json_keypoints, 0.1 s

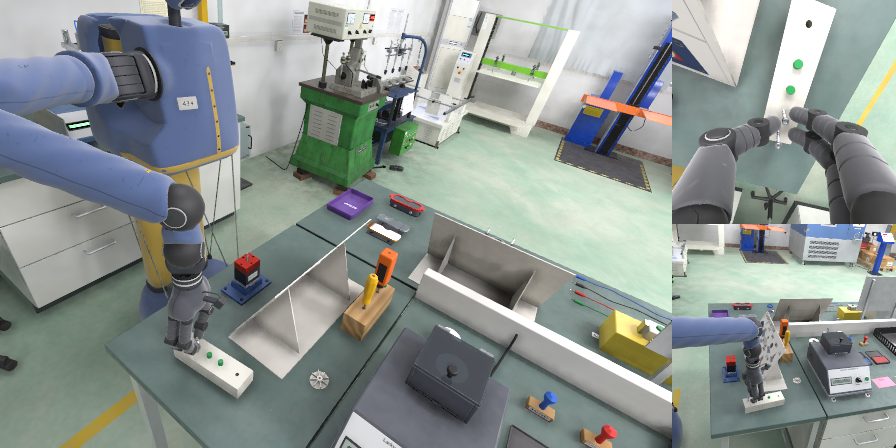R 729 -484 78, 6 -4 -100, 33 -94 5, 9, tips 0 -16 175, 15 16 177, -15 17 177. Base. Camera 1223 -786 826, -40 72 -57, 81 57 15
{"arm": {"points": [721.9, -479.5, 198.2, 723.6, -469.9, 77.6, 733.4, -497.6, 79.2], "thumb": [0.0, -15.6, 174.8], "index": [15.2, 16.0, 176.8], "middle": [-15.2, 16.6, 176.7]}, "base": [0.0, 0.0, 0.000]}

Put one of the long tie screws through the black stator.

{"arm": {"points": [722.2, -479.4, 197.7, 723.2, -467.2, 77.0, 734.9, -500.2, 78.9], "thumb": [0.0, -19.3, 177.1], "index": [15.2, 18.1, 178.2], "middle": [-15.2, 18.5, 178.1]}}
